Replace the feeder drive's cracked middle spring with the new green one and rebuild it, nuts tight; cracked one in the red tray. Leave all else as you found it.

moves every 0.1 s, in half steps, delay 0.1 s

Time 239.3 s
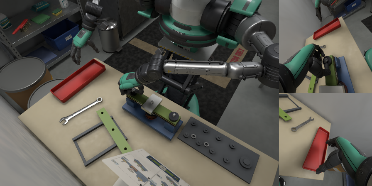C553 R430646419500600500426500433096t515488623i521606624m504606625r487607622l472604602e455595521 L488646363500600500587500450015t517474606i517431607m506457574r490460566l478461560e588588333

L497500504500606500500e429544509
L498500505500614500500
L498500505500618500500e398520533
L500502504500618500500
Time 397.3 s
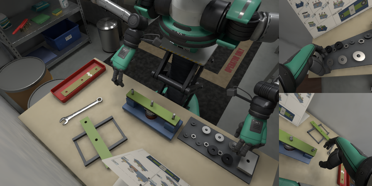C553 R478635375500600499433500425054t514512625i523581625m507582625r490540565l478539559e438582462 L587661313500600500534500594046t515484624i523423625m506423625r490460566l479461560e667601383

R421518575500506500500
R421518575500506500500r500500501
R421518575503506501500
R421518573500506500500
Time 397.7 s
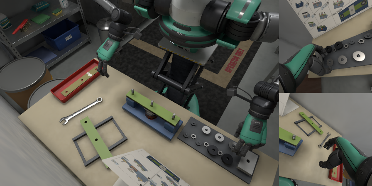C553 R463638389500600499431500428054t514512625i523581625m507582625r490540566l478539559e436588482 L587661313500600500534500594046t515484624i523423625m506423625r490460566l478461560e667601383

R421520573500506500500
R420520573500506500500
R421518573501506502500
R424518569501506502500
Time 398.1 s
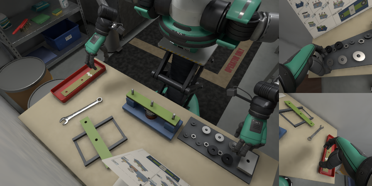C553 R444643407500600499427500431054t514512625i523581625m507582625r490540566l478539559e446599511 L587661313500600500534500594046t515484624i523423625m506423625r490460566l478461560e667601383

R435516559500506500500e550530563
R449512546e539524546
R469506528500504500500e523516525
R487502510
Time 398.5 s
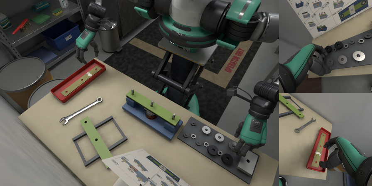C553 R432646419500600500425500434054t514512625i523581625m507582625r490540566l478539559e455604521 L587661313500600500534500594046t515484624i523423625m506423625r490460566l478461560e667601383

hold
hold
hold
hold
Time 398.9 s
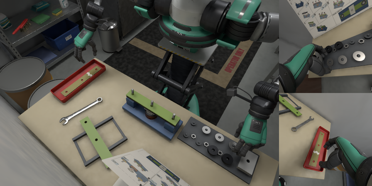C553 R431646419500600500425500434054t514512625i523581625m507582625r490540566l478539559e455604521 L587661313500600500534500594046t515484624i523423625m506423625r490460566l478461560e667601383

L501514497
L503530496
L503534496e497506493
L501528497
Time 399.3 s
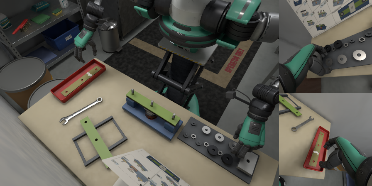C553 R431646419500600500425500434054t514512625i523581625m507582625r490540566l478539559e455604521 L588666312500600500534500594046t515484624i523423625m506423625r490460566l478461560e666601382

L500516500
hold
hold
hold
hold
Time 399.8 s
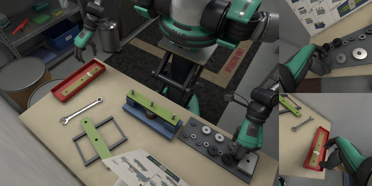C553 R431646419500600500425500434054t514512625i523581625m507582625r490540566l478539559e455603521 L588668312500600500534500594046t515484624i523423625m506423625r490460566l478461560e666602381

Lt500497500i500503500m500503500
Lt500495500i500505500m500505500
Lm500505500
Lt500496500i500505500m500505500
Lt500496500i500505500m500505500
Li500505500m500505500
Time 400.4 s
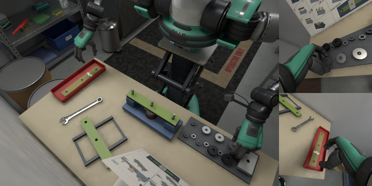C553 R431646419500600500425500434054t514512625i523581625m507582625r490540566l478539559e455603521 L588668312500600500534500594035t515478624i523429625m506429625r490460566l478461560e666602381

Lt500496500i500505500m500505500
Lt500496500i500505500m500505500
Lt500501500i501500500m500505500
Lt500497499i500502499m500501499
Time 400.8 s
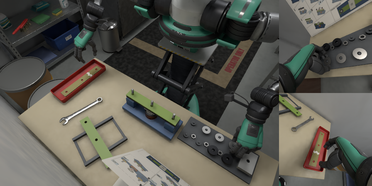C553 R431646419500600500425500434054t514512625i523581625m507582625r490540566l478539559e455603521 L588668312500600500534500594028t515476625i524433626m506434625r490460566l478461560e666602381

Lt501489497i499505498m500503498r500500498l500500498
Lt501482496i499508498m500505498r500500497l501500497
L500496500t501487498i499506499m500504499r500500497
L498484501i499507499r500500497l501499497
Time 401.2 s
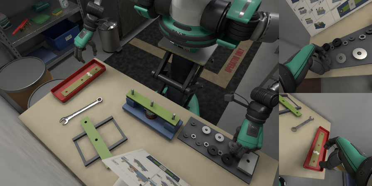C553 R431646419500600500425500434054t514512625i523581625m507582625r490540566l478539559e455603521 L588668312500600500534500594025t515474624i524433625m507435625r490460564l479461557e666602381

L494470501m499505498r500500497
L476462511500502500500t502488497i499508498r500500497l501499498
L455458521500504500500r500500497l500500498
L435450531500506500500m500505498l500500498
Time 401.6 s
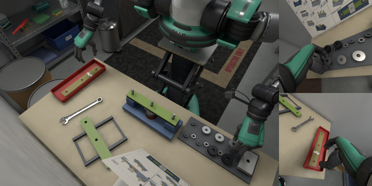C553 R431646419500600500425500434054t514512625i523581625m507582625r490540566l478539559e455603521 L586663313500600500535500594025t515474624i524433626m506435625r490460561l479460555e666601381

L421442533500508500500t502487497r500499497l500500498
L413438530502508499500t502486496i499509497l500499498
L410438525502508499500t502484496m500506498
L411440527500508500500i498510497r500499498l500499499
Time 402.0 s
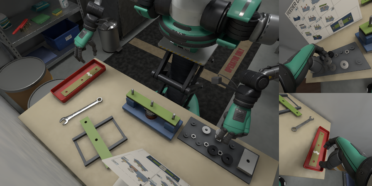C553 R431646419500600500425500434054t514512625i523581625m507582625r490540566l478539559e455603521 L568650320500600500540500592024t515474624i524433625m506436625r490459558l479460552e658600365

L412440535500508500500l500499499
L413442546500510500500r500499499
L415448554500510500500
L415466558500508500500m500505498r499498499e419470432
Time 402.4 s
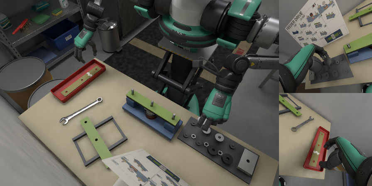C553 R431646419500600500425500434054t514512625i523581625m507582625r490540566l478539559e455603521 L550638328500600500546500589024t515474624i524433625m506436625r490458556l478458551e644596349

L411484560500508500500e406466436
L405494556500508500500
L401498553501510502500
L398498551501510502500
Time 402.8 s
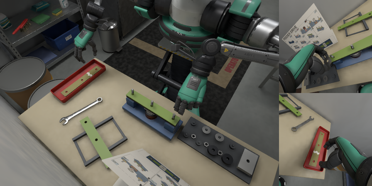C553 R431647419500600500425500434054t514512625i523581625m507582625r490540566l478539559e455604521 L530634340501600500551500586024t515474624i524433625m506436625r490457556l478458551e623590337

L398500551501508502500e376480472
L400500552500508500500e375482484
L400500552500508500500e382484494
L403500548501510502500e393490502
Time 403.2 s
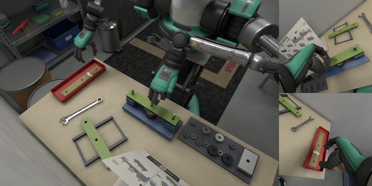C553 R431646419500600500425500434054t514512625i523581625m507582625r490540566l478539559e455604521 L512634349501600500555500583024t515474624i524433625m506436625r490457556l478458551e603587333

L412500544501508502500e403492510
L436512533501506502500
L461516521499504503500
R503500501 L486518509
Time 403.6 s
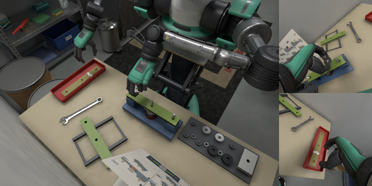C553 R431646419500600500425500434054t514512625i523581625m507582625r490540566l478539559e455604521 L494635358501600500560499580024t515474624i524433625m506436625r490457556l478458551e583585335

L496506502
hold
hold
hold
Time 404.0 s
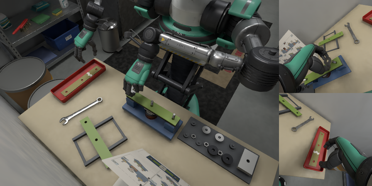C553 R431646419500600500425500434054t514512625i523581625m507582625r490540566l478539559e455604521 L491637359500600500560500580024t515474624i524433625m506436625r490457556l478458551e580586335

hold
L499502503
L497504508
L495504509
L495502509
L495504509
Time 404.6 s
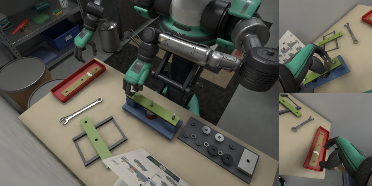C553 R431646419500600500425500434054t514512625i523581625m507582625r490540566l478539559e455604521 L491638361500600500560500580024t515474624i524433625m506436625r490457556l478458551e579587335

L497504508
L497504508
L498504505
L499506503
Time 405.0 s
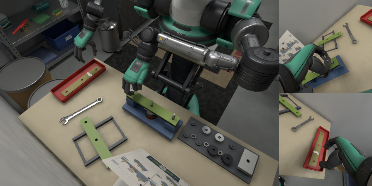C553 R431646419500600500425500434054t514512625i523581625m507582625r490540566l478539559e455604521 L490639362500600500561500580024t515474624i524433625m506436625r490457556l478458551e577587336

L500506500
L500504500
hold
L500500500
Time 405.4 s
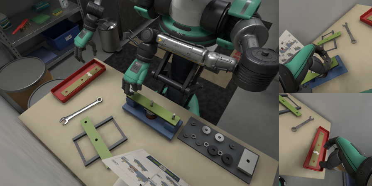C553 R431646419500600500425500434054t514512625i523581625m507582625r490540566l478539559e455604521 L490640363500600500561500580024t515474624i524433625m506436625r490457556l478458551e577588336

L500502500
hold
L500502500
hold
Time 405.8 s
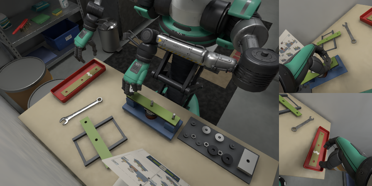C553 R431646419500600500425500434054t514512625i523581625m507582625r490540566l478539559e455604521 L490641363500600500561500580024t515474624i524433625m506436625r490457556l478458551e577588336

L500502500
L500502500
L502506499
L502508499
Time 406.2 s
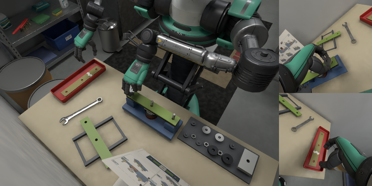C553 R431646419500600500425500434054t514512625i523581625m507582625r490540566l478539559e455604521 L490641363500600500560500580024t515474624i524433625m506436625r490457556l478458551e577588336

L500510500m500504499
L500510500
L500510500
L502510499
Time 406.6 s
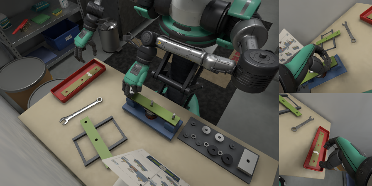C553 R431646419500600500425500434054t514512625i523581625m507582625r490540566l478539559e455604521 L490644363500600500560500580024t515474624i524433625m506436625r490457556l478458551e577589335

L502510499
L500510500
L500512500
L500512500e498498501
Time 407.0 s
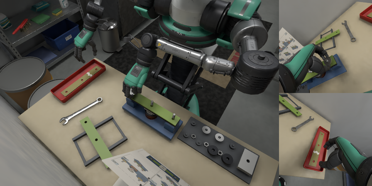C553 R431646419500600500425500434054t514512625i523581625m507582625r490540566l478539559e455604521 L490646363500600500560500580024t515474624i524433625m506436625r490457556l478458551e576590335

L500508500
L500504500
L502504499
L502504499
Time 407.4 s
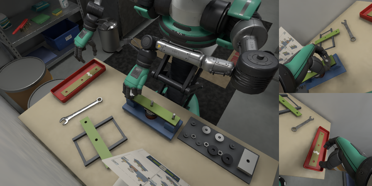C553 R431646419500600500425500434054t514512625i523581625m507582625r490540566l478539559e455604521 L490647363500600500560500580024t515474624i524433625m506436625r490457556l478458551e576590335

hold
L500500500
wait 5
Lt502487497i499509498m500503499
Lt501494499i499504499m500501500
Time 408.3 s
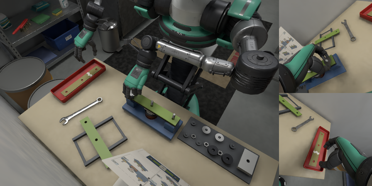C553 R431646419500600500425500434054t514512625i523581625m507582625r490540566l478539559e455604521 L490647363500600500560500580024t515474624i524433625m506436625r490457556l478458551e576590335

Lt500501500i500499500m500499500
L502494499t500501500i500499500
L502470499t500501500i500498500m500498500
L507446497t500502500i500498500m500497500
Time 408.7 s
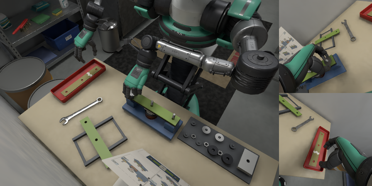C553 R431646419500600500425500434054t514512625i523581625m507582625r490540566l478539559e455604521 L490645363500600500560500580028t515476624i524431626m506435625r490457556l478458551e577589335

L534442484t500504500i500496500m500495500r500500501
L567456468t500508500i500492500m500489500r500501502l500501501
L592476456r500502506l501502505e607494487
L600488450500498500500r500501504l500502504e619498495
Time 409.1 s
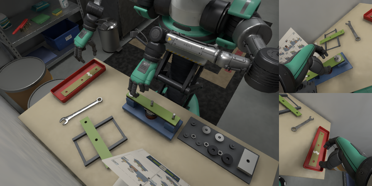C553 R431646419500600500425500434054t514512625i523581625m507582625r490540566l478539559e455604521 L499636358500600500560500580040t515481624i524426626m506427625r490458557l478459551e585587334

L601496452r500502506l500500504
L599496453r500501505l500501504
L601498452l501501504
L600496450
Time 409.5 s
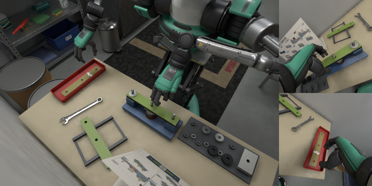C553 R431647419500600500425500434054t514512625i523581625m507582625r490540566l478539559e455603521 L520635348499600500560501580046t515484624i524423625m506423625r490460564l478461557e612588334

L596496441r500500501
L590496433501498497500
L588504434
L588516438500498500500
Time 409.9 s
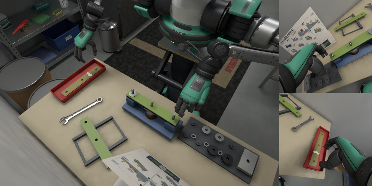C553 R431646419500600500425500434054t514512625i523581625m507582625r490540566l478539559e455603521 L542635334500600500559500580046t515484624i524423625m506423625r490460566l479461559e642595348

L590534446
L589548454e572528583
L589556464e564528583
L589560473e554524587
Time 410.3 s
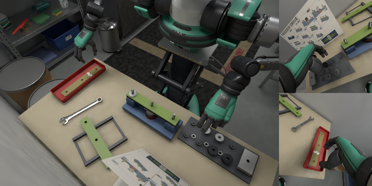C553 R431647419500600500425500434054t514512625i523581625m507582625r490540566l478539559e455604521 L559643325500600500559500581046t515484624i524423625m506423625r490460566l479461559e655599361

L584558482500498500500e545514585
L575562491
L547560496
L519552498
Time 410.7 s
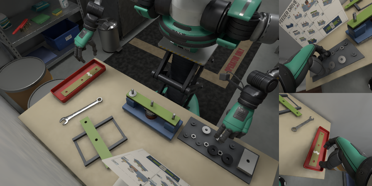C553 R431646419500600500425500434054t514512625i523581625m507582625r490540566l478539559e455603521 L575656321500600500558500581046t515484624i524423625m506423625r490460566l479461559e665602378

L504530498
L500510500
hold
hold
